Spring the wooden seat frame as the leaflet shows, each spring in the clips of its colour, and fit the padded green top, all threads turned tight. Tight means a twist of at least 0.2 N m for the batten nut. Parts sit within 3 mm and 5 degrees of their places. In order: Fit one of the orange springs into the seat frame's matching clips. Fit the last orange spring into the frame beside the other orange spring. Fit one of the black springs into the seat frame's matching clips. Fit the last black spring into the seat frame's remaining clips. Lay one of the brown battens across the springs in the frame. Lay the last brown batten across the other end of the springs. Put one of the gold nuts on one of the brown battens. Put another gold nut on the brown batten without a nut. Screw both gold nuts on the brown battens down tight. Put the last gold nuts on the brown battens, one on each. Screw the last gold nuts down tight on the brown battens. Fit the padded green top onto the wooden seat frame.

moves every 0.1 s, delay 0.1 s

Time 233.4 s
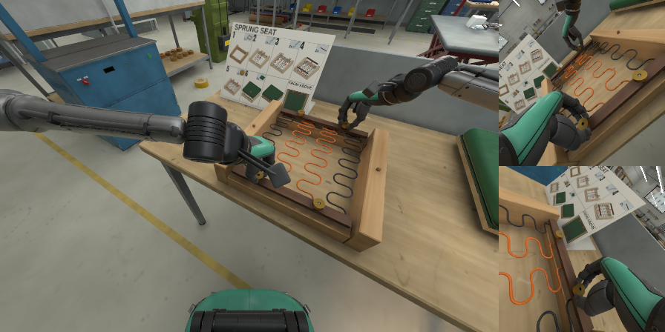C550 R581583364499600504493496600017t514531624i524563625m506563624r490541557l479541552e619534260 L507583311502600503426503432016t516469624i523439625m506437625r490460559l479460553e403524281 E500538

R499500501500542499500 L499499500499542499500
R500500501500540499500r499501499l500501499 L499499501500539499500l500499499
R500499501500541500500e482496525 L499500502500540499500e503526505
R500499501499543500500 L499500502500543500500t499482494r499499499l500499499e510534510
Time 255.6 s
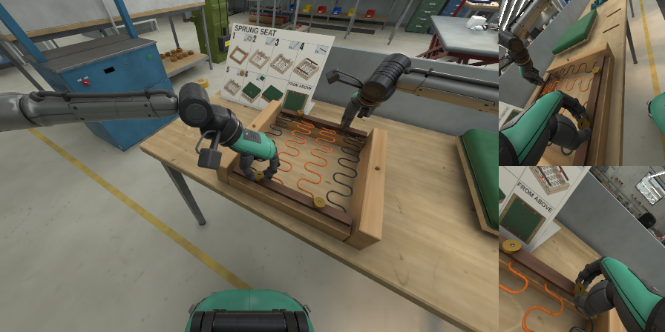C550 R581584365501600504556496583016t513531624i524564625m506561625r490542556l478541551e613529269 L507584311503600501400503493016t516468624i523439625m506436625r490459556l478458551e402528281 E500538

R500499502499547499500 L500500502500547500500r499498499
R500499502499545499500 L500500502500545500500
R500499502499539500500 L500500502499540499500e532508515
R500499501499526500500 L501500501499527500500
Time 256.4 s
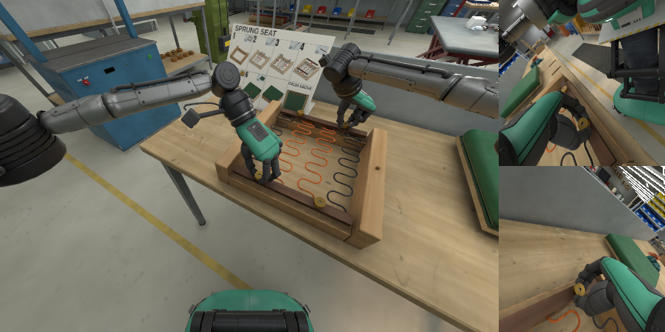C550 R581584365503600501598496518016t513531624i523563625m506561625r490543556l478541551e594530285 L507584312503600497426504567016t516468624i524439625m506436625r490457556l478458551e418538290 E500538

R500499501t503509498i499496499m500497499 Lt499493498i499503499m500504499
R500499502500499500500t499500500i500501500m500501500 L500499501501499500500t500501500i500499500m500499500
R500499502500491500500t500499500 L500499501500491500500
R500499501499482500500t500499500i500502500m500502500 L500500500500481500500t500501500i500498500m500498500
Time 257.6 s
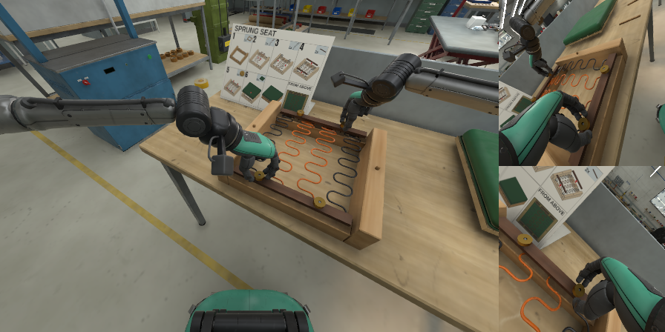C550 R581584366501600503527497596027t513525624i524567625m506567626r490541557l478541552e615531267 L507584311503600501408503461026t516474624i524432625m506432625r490458559l478459554e401528280 E500538

R501499500500458501500t501500501m501501500r500499503 L501499500501457500500r500501505l501501504
R502500500500458501500r500500502l500500502 L501499500500457500500
R502500500500459501500r500500502 L501499501500457501500r500500502l500500502
R501500501500458501500r500501503 L501500501500456501500r500500501e537497520
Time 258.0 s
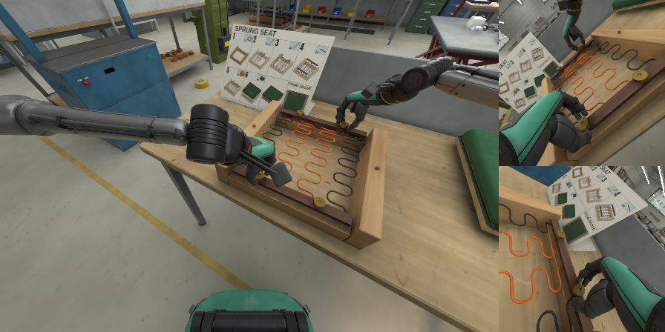C550 R581584366499600504467496594028t514525625i524568625m506568626r490541562l478540556e618532262 L507584311503600503447504415027t516474624i524432625m506432626r490460565l479461559e406525283 E500538

R501500501500456501500r500500502l500500502 L501500501500455501500r500500501
R501500501500455501500r500500502 L501500501500454501500
R500499501500458500500 L501499500500458501500e545500514
R499499500500465500500r500499501l501500501 L501500500499465502500
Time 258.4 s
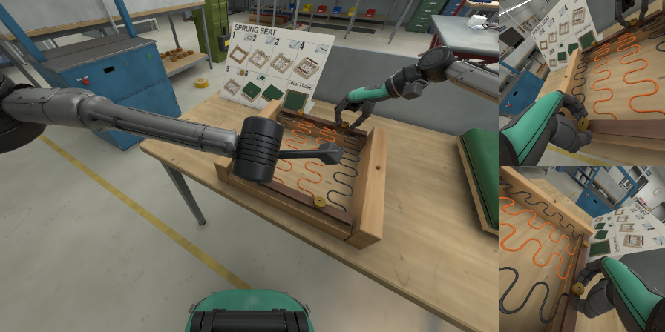C550 R581584366497600502418496557028t514525625i524568625m507568626r490541565l478540558e613535269 L508583311501600504508504400027t516474624i524432625m506432626r490460566l478461560e422525291 E500538

R499499500501480500500 L500500500499479502500
hold
hold
hold
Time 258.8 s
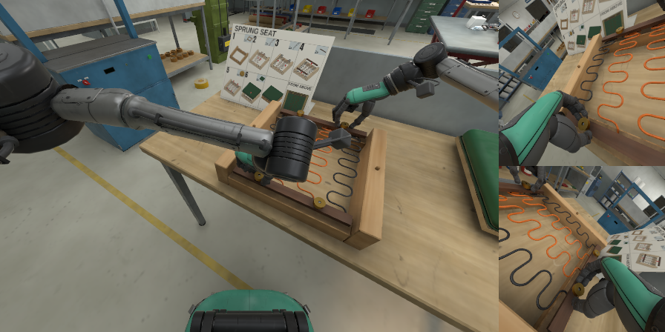C550 R581584366496600502406496535028t515525625i524568625m507568626r490540566l479540559e605537277 L508584312499600503533503406027t516474624i524432625m506432626r490460566l478461560e432526294 E500538

hold
Rt500502500m500499500 Li500501500m500501500
Rt500506500i500494500m500494500 Lt499496500i500505500m500505500
R501499499t500506500i500491500
Rt500506500i500495500m500494500 L500499499500501500500i500505500m500506500
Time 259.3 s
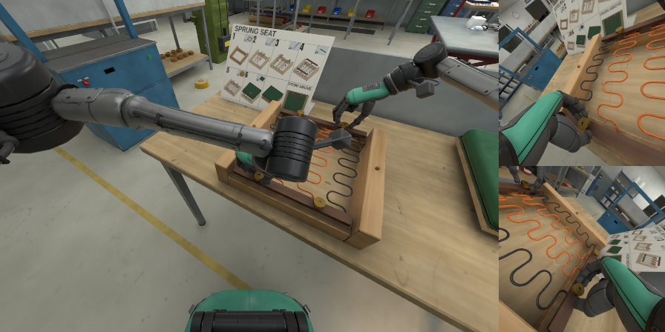C550 R581584366497600502407496535021t515529625i524565626m507564626r490540566l479540559e605537277 L508584312498600503533503406022t515471624i524435626m506434626r490460566l478461560e432526294 E500538

R500499499500501500500t500502499i500499499m500499499 Lt500497500i500506500m500500499
R500500499500503500500t501510497i499496498m499495498r500500499 L500500499500503500500i499502499m500503498
R500500499500506500500t502518494i498492497m499492496r500500497l500500497 L500500499500506500500t501490497i499505498m500507497r500500498l501500498
R500499499500513500500t502516495m500493497 L499499499500513499500t502486496i498506498m500509497r500500497
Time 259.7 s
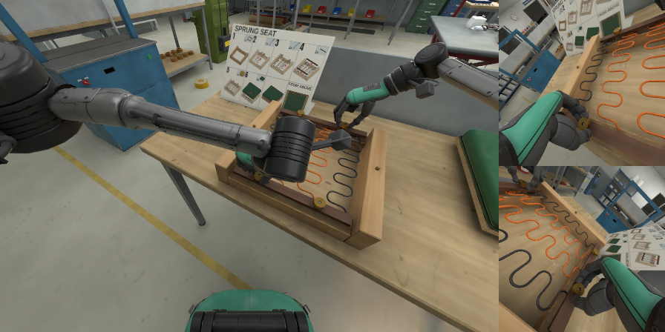C550 R581584366497600502408496540018t514531624i524565625m506563625r490540565l479540558e606537275 L508584312499600503528503404019t515470624i524437625m506435625r490460565l479461559e431526293 E500538

R500499499500521500500r500500497e518495483 L499499499500521499500t501487496i499507498l501500497
R500499499500533500500i499491498r500500497l501501498 L499499499501533499500i499507498m500509497r500500497e467496490
R499499499500543500500l501501498 L500499499501543500500r500500497l501500497
R499499498500545500500m499494498r500500497l500501498 L499499499500546500500
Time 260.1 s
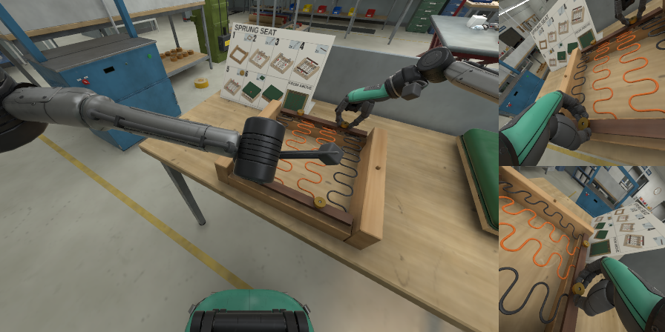C550 R581583365498600503435497576017t514531624i524565625m507562625r491540561l479540555e615534266 L508583311500600504484504401017t516469624i524438625m506436625r490460562l479461556e418524289 E500538

R499499499500544500500t503518494i498489497m499492497r500500497l500500498 L499499499500544499500t499486496i499507498r500500497l500500498e460501480
R499500499500543500500t504520493m499491496l500500498 L499499499500543499500m500509497l500500498
R498499500500542500500i498488496r499501498l500501498 L499499499500543499500t500484494i498508497m500510496r500499497l500500498
R499499500500542500500l500501498e495492507 L499500500500542499500t500481494i498510497m500512496l500499498e484498488
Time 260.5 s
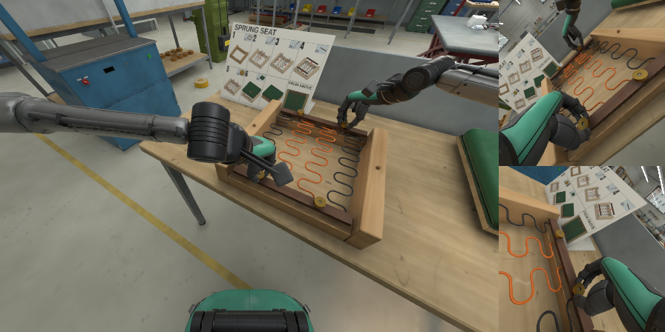C550 R581584365500600503483497599016t514532624i524564625m506562625r491540558l479541553e618531261 L507584311502600503434503425017t515469624i524438625m506435626r490460559l479461554e406525283 E500538

R499499500500541500500 L499500500499540499500m499512495r500499498
R499499501500540500500t505520493r500501499 L499499501500539499500i498509497r500499498l500499499
R499499501500540499500 L499500501500540499500i498509497l500499499
R499499501500541499500e478495526 L499500501500541500500
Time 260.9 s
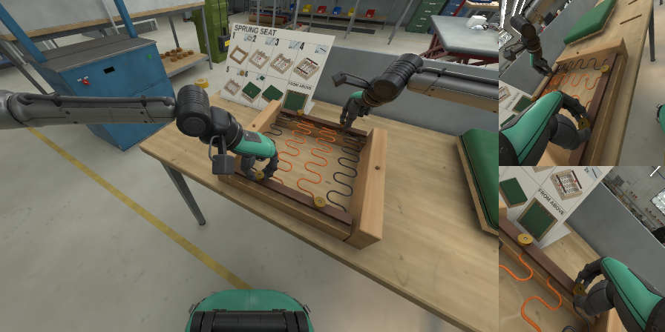C550 R581584365501600504540497591016t514531624i525563625m505562624r490541557l478542551e615529266 L507584312503600501403503474016t515469624i524439625m505436625r490459557l478460552e401526280 E500538

R499499502500543499500m500492497r500501499 L499500502500543500500t500481493m501511496r499498499l500499499
R500499502499546500500 L500500502500546500500
R500499502499545500500 L500500502500546499500
R500499502499541499500e464500527 L500500502500541500500
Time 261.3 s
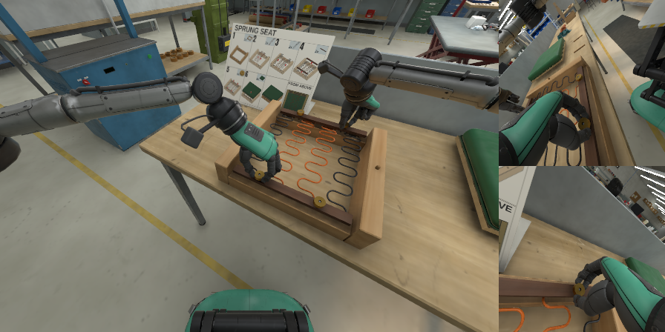C550 R581584366502600503586497550016t514531624i524563625m505561625r490542556l478542551e605528277 L507584312503600499407503536016t516469624i524438625m506436626r490457556l478458551e408534285 E500538

R500499502499529499500 L500500501500529500500
R500498501499515500500 L500499500500514500500
L500499500t499485495i499508498m499510496
R500499500500501500500t507522493r500501500 L500500500500501501500t499488496i499506498m500509496
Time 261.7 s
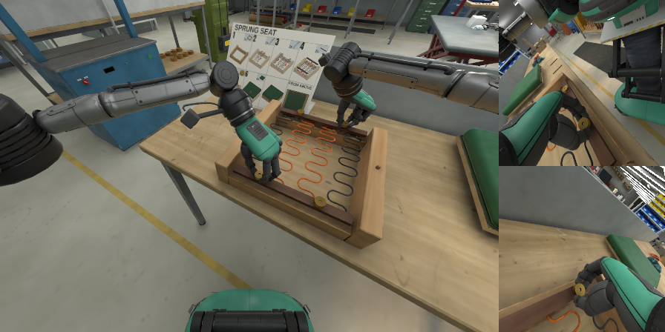C550 R580584366503600501598497518016t513531624i524562625m505561625r490542556l478542551e594529285 L507584312504600498424504565017t516468624i524438625m506436626r490457556l478458551e417537290 E500538

hold
hold
R500498501499499500500t503511497i499495499m500496499 L500499501500499501500t499493498i499503499m500504498
R500498502499497500500t499500500i500499500m500501500r500499500 L500499501500496500500t500499500i500500501m499500500
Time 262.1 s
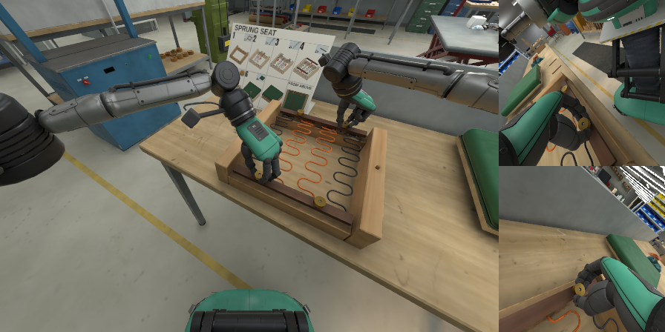C550 R580584366503600502598496519016t514531624i524563625m505561625r490543556l478542551e594529285 L507584312503600498425504566017t515469624i524438625m507436626r490457556l478458551e418537290 E500538

R500499502499489500500t499499500i500501500 L500499501500488500500t500501500i500499500m499499500
R500499501499479500500t500499500i500502500m500502500 L500499501500479500500t500501500i500499500m499499500
R500500499499466501500t501499500i500503500m500501500 L500500500500466501500t500502500i500498499m500498500e473490487
R500500499500457501500t501499500i500504500m500502500 L500500499500456501500t500503500i500498500m500497500
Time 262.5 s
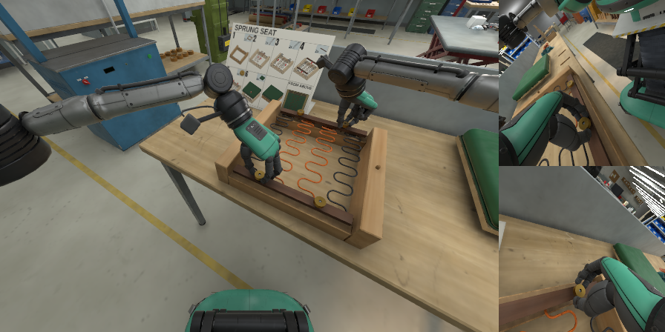C550 R580584366503600502588496547022t513528625i524565625m505564625r490542556l478542551e601528280 L507584312503600499408503540022t515471624i525435626m506434626r490457556l478458551e411536286 E500538

R501500498500455501500t500497499i500502500m500503499e533499470 L500499498500454500500i499498499m500497500
R501499498500456500500 L501499497501456499500
R501500498500458500500 L501499498500458499500i500498500r500501502l500501501
R501501498499459501500t501500500i500501500m500501500r500498503l501498503 L501499498500460500500t500501500
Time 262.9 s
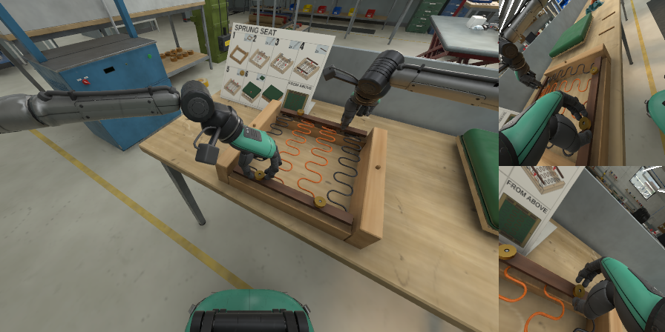C550 R580584366502600504543496590027t513525624i524567625m505567624r490542556l478542551e613529268 L507584312503600501403503476027t515473624i524433625m506431626r490457556l478458551e402528281 E500538

R501500499499460501500r500499506l500498505 L501499499500460500500i500499500r500502506l501502505
R501499500500459501500i499501500m501501501l500499504e510503486 L501500499500458500500r500501503l501501503
R502500500500458501500i499501500r500500503l500499502 L501500500500457500500m501501499r500501506l501501506
R502500500500458501500r500500502l500500502 L501499500500457500500r500501505
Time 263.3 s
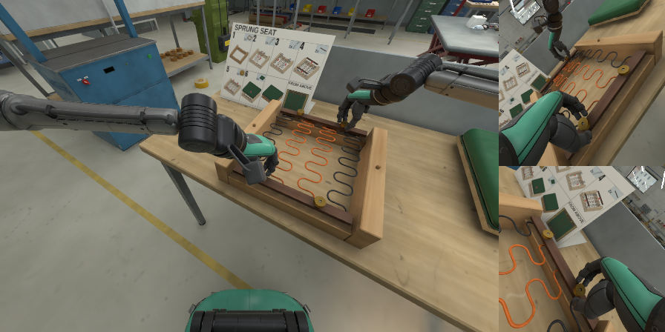C550 R580584366500600503492497600027t514525624i524568625m506568625r490541562l478540556e617530263 L507584311503600502427503431028t515474624i524432625m506431626r490459560l478460555e403524281 E500538

R502500501500459501500r500500502 L501499500500457500500r500501505l501500504
R501499501500458501500t501500500 L501500500500457501500r500500502
R501499501500455501500r500500502l500500502 L501500501500455501500r500500501l500500501e545497519
R500499501501455501500r500500502 L501499501500455501500
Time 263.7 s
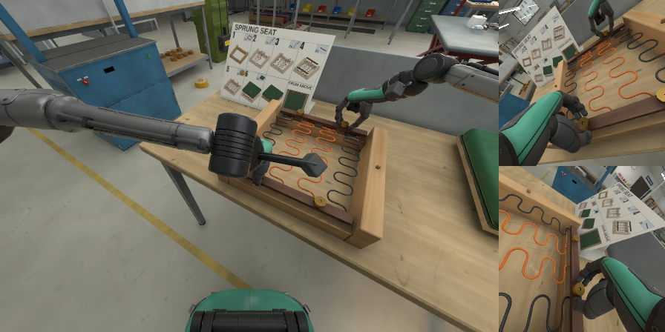C550 R581584366498600502430497572028t515525624i524568625m506568625r490541564l478540558e614534267 L508584312501600504489504401027t515474624i524432625m507432625r490460566l479461559e419524290 E500538

R500499501501460501500 L501500501500459501500
R500500500500470500500l501500501 L500501500499469502500e533503509
R499499500500485500500 L500500499499484501500
hold
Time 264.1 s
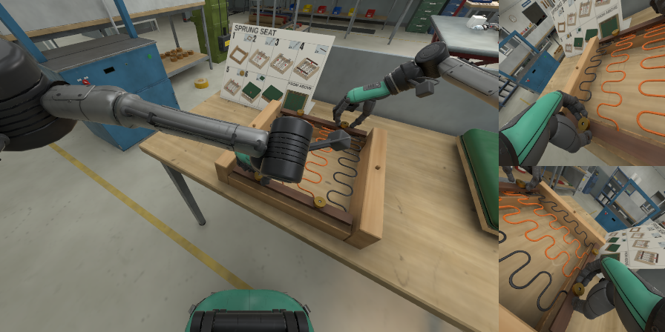C550 R581584366496600501407496536028t515525624i524568625m506568625r490541566l479539559e605536277 L508584312499600504533504406027t515474624i524432625m507432625r490460566l478461559e432524293 E500538

hold
hold
hold
Rt500501500i500499500m500497500 Lt500499500i500501500m500501500
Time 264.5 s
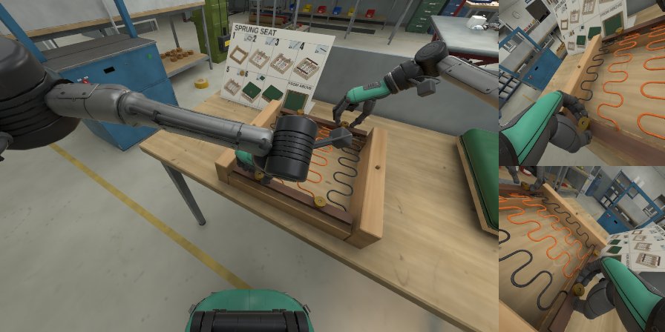C550 R581584366496600501407496536028t515525624i524568625m506568625r490541566l479539559e605536277 L508583312499600503533504406027t515474624i524432625m507432625r490460566l478461559e432524294 E500538

Rt500507500i500493500m500495500 L499500500t500493500i500507500m500507500
Rt500509500i500491500m500495500 L499500500500501500500t500499500i500501500m499500500
R500499500500501500500t500503500i500495500m500495500 L500500500500502500500t500493498i499503499m500503499r500500499l501500499
R501499500500503500500t500502499i500499499m500498499 L500500500500503500500t501487496i499505498m499505497r500500497l501500497
